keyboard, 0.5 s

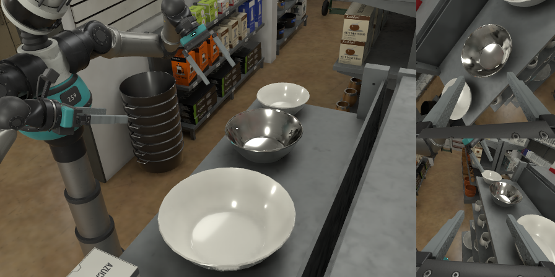R -264 495 832, 66 44 61, 72 -14 -68, 80. L -9 537 1108, 52 74 -42, -85 40 -35, 80. Camera 749, -4 57 82, 100 8 0

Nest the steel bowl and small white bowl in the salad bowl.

L> a8 f32 s37 i14 e14
